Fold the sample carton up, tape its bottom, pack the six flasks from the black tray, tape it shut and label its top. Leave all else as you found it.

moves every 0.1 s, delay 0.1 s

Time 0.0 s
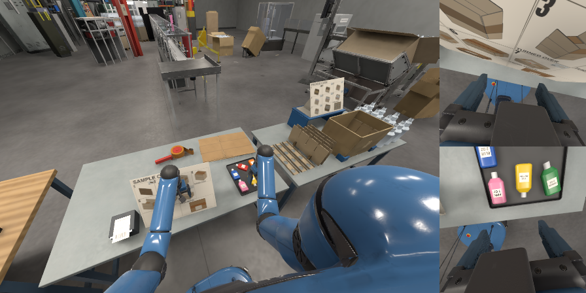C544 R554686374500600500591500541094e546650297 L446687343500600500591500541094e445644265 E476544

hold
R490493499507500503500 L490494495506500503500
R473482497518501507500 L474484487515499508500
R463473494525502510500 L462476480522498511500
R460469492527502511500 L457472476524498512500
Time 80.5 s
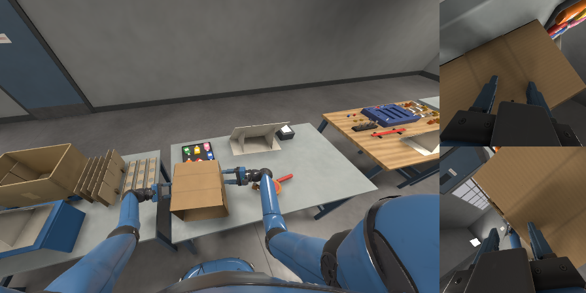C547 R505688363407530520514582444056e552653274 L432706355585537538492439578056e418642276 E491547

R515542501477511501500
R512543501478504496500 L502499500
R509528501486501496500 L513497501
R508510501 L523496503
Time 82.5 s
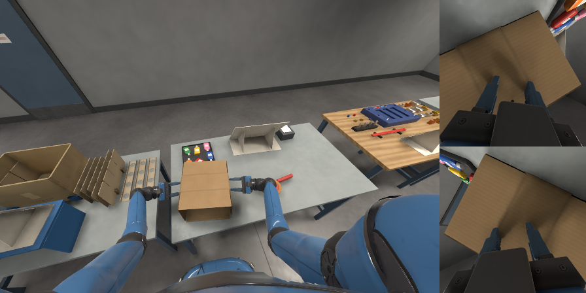C547 R514703362410538523507563423050e554652274 L442703356585537538493437577051e425647269 E491547

R492467492515499502500 L512468492515501501500
R492470488520499503500 L513471488520501501500
R493475486522498503500 L513476486522501501500
R493479486522498503500 L514479486522501501500
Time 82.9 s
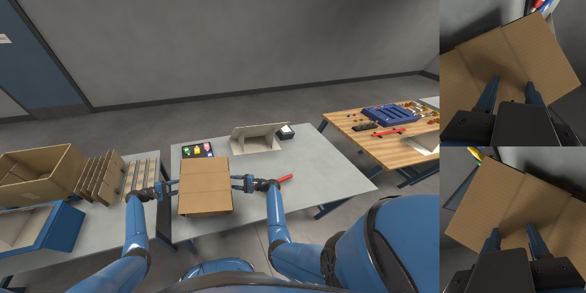C547 R515690358409528531506582443050e552655264 L443690352584528547495418557051e431652257 E491547

R494482485523498503500 L514482485523501501500
R494485484523498503500 L515485484523501501500
R494488483523498503500 L515488484522500502500
R494490483522497503500 L515491483522500502500
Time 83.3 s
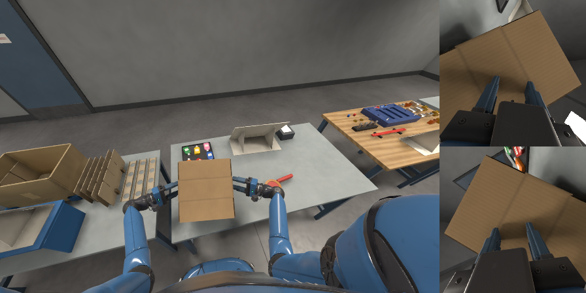C547 R517683352408513538503596474050e551655254 L445683345582513555498403526051e436654246 E491547

R494493483522497502500 L515494483522501502500
R494497483523498502500 L515497484523501502500
R494501484523498502500 L515501484523501502500
R494504484522497502500 L515505484522501502500
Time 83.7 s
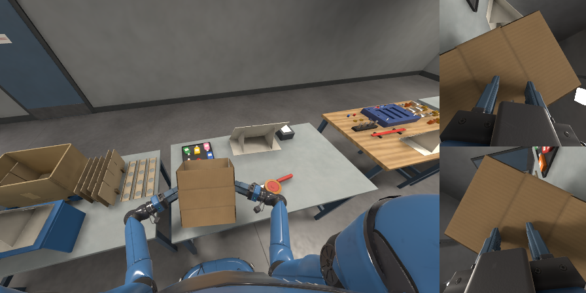C547 R519681345408497538500600508050e550656251 L447681337582496557501400492051e439655241 E491547

R494507485522497502500 L514507486522501503500
R494510485522498502500 L514510486522501503500
R493514487522498502500 L514514488522501503500
R493517489522498502500 L513516490522501503500
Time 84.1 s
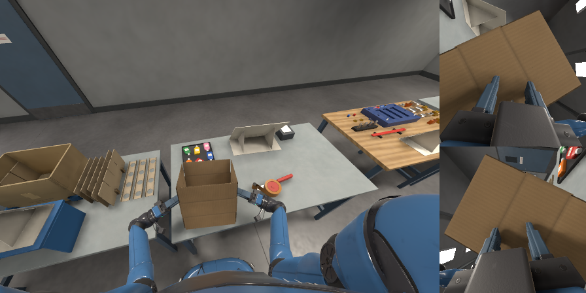C547 R520685340408481533496591541050e551655256 L448685331582480554505409459051e438655243 E491547

R492518492518498502500 L512518494517501503500
R491518495511499501500 L511519497511501502500
R490518496507499500500 L511519499507501502500
R490518496506498500500 L511518499506501502500
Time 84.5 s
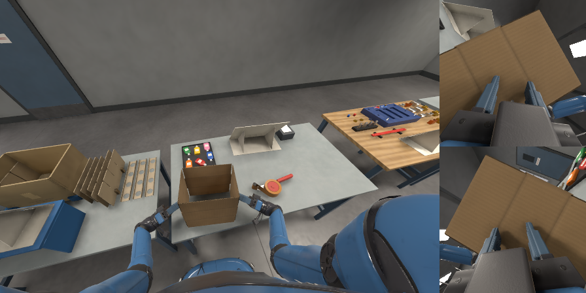C547 R521692338408472528493581558050e555654266 L449693329582472549507419442051e432653252 E491547

R490514497504498499500 L511513499504501501500
hold
R492509497 L508506500
R496508498 L504506500
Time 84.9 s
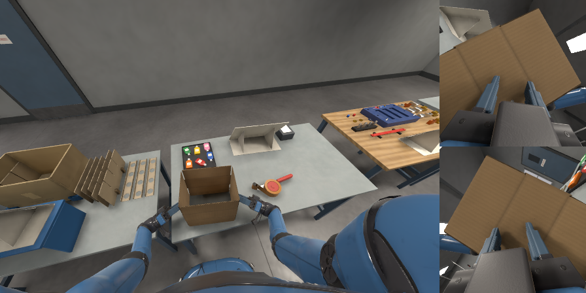C547 R521695338408470527492578562049e557653273 L449695329582469548507422438050e428651259 E491547

R499505500 L500506501
R504502502499499499500 L495503501
R516500503 L483500499
R529499503 L471500496
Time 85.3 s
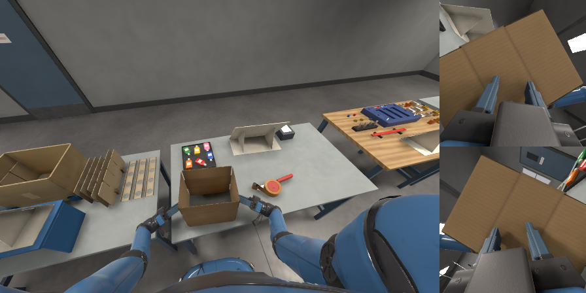C547 R524696338408471526493579561050e559652274 L446696328583471548507421439050e425650260 E491547

R526498502 L475499496
R511499501 L489499498
hold
hold
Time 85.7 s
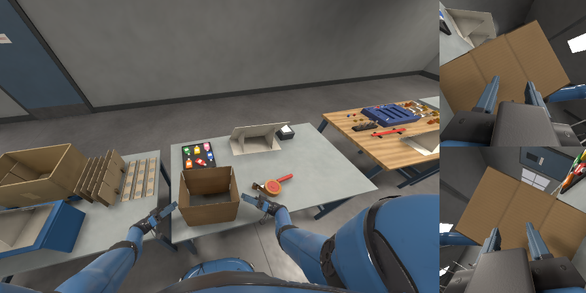C547 R531696338408471526493579561050e563651278 L439696327583471548507421439050e418647265 E491547

hold
hold
hold
R501501501
hold
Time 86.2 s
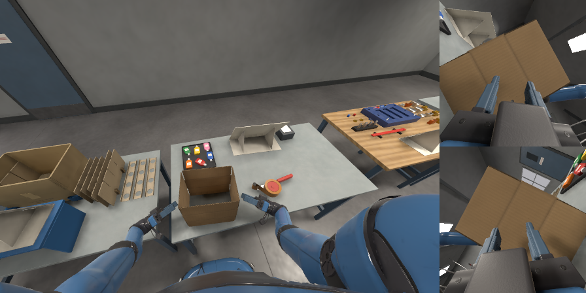C547 R531696339408471526493579561050e563650279 L439696327583471548507421439050e418647265 E491547

hold
hold
R510492503506503497460 L489494502504499507540
R520483507512506493460 L477489503508499514540
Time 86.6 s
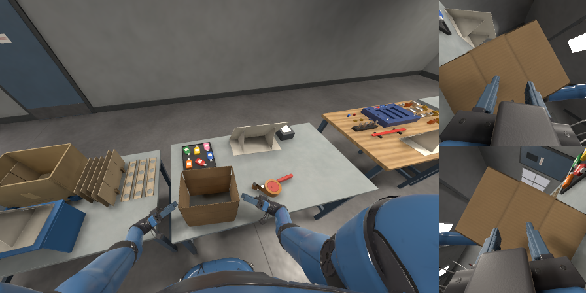C547 R531696339408472526494578562050e563651277 L439696327583472547509422438050e420648262 E491547

R523477508515506491460 L480488503507502518540
R521472508517505491500 L493490505503508522540
R518468508519504490460 L503492508499513526540
R512464506519503489469 L508495512494514529530
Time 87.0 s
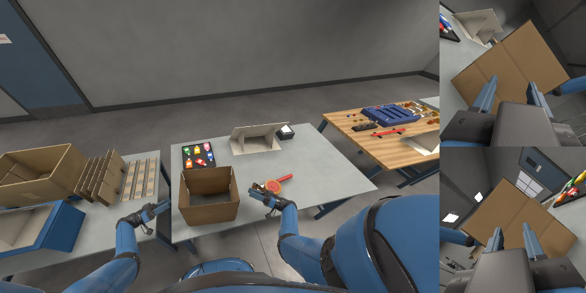C547 R541685343406478528510561579024e561653270 L433691330592495539526433431072e424651257 E491547

R506460504519502488500 L507496518490513531500
R499459502519500487500 L503495523488511532500
R493464502516498484500 L498492530488507532500
R489477505510498480500 L494488539489503533500
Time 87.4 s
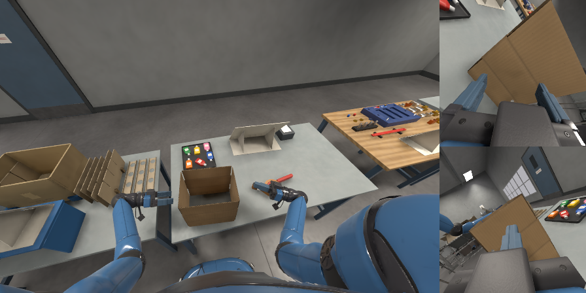C547 R543668344404491525521533592000e557654264 L435689338588544518545439435094e426649263 E491547

R487487508505500476500 L492482546491499532500
R487489511504501474500 L491476550493495530500
R487487513504502474500 L492472550494493527500
R485483515506503475500 L494469549496492524500
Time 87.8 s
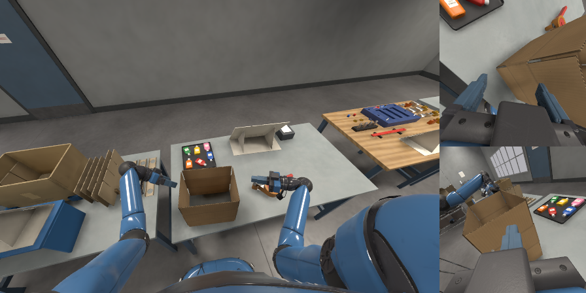C547 R537661348406525525529515594000e555655263 L431680359557581512572458444094e427641280 E491547

R483480518508504476500 L497466548497491522500
R480476520509504477500 L502464547498490520500
R476475520510504478500 L508463545498491519500
R472476519510505481500 L515463541498492517500
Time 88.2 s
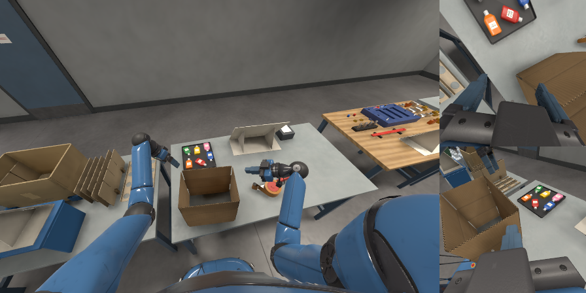C547 R529652357423554535536491593000e554654267 L431665380526596513588482457094e432628299 E491547

R468480516510505484500 L525465536498494515500
R464488510508505486500 L539473526497499511500
R467494505506504489500 L540481516497502507500
R482497502 L522491506
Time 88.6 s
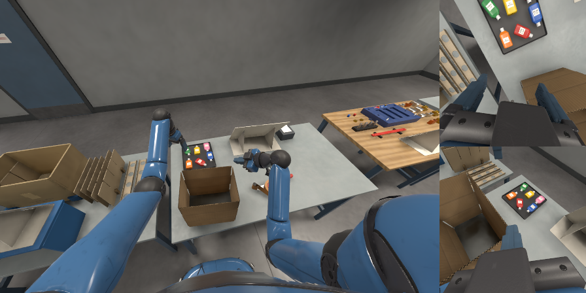C547 R514645362441565548538470588000e549654270 L444652394506599510593498462094e443613311 E491547

L506497501
hold
hold
B500499500
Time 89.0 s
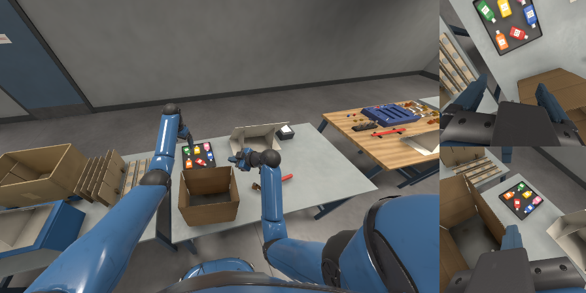C547 R511644363443566549538468587000e549654270 L448650395504599509592500462094e444612312 E491547

B498495504
B495489510
B493483515
B490477520
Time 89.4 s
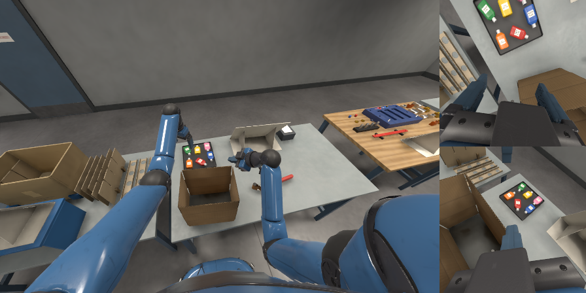C547 R512645363443566549538468587000e551654269 L448651395505599509592499462094e446612311 E491547

L502499499500500501500 B488472526
R502499499 L502499499 B486467530
B484463534
B483459537
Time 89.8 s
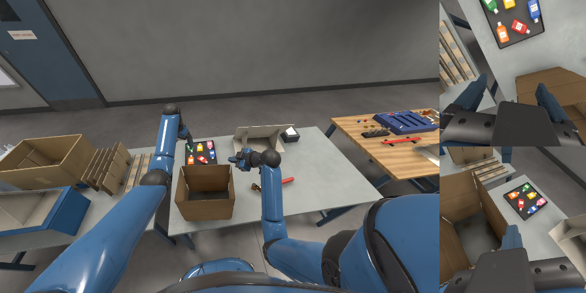C547 R512644363443566549538468587000e551654270 L448651395504599509592500462094e446612310 E491547

B482456540
B481454542
B480452543
B481452543
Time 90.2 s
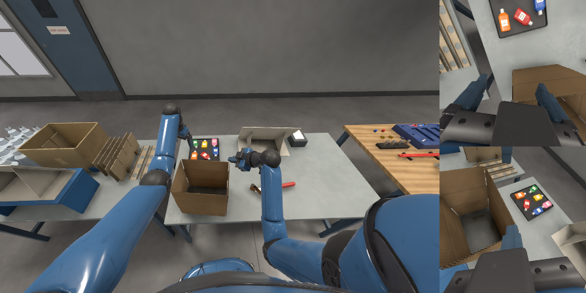C547 R512644363443566549538468587000e551654270 L448651395504599509592500462094e446612310 E491547

B481452543
B481454542
B482456540
B483459537
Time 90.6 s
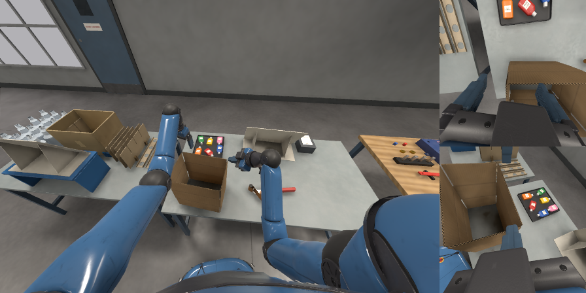C547 R511644363443565549538468587000e550654270 L447650395504599509592500462094e445612311 E491547

B484463534
B486467530
B488472526
B490478521
